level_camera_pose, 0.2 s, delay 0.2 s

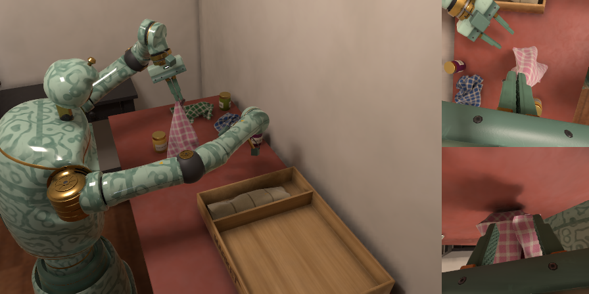R -29 785 1014, -64 75 15, -24 0 -97, 50. L -144 576 1047, 31 94 -14, -92 26 -28, 2. Base. Camera 906, 0 60 80, 100 1 0
R493696503436575515476500403050 L464644512531594486408526472002 B500500500

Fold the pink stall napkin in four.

R486700505427568512483499401050 L464644512531594486408526472003
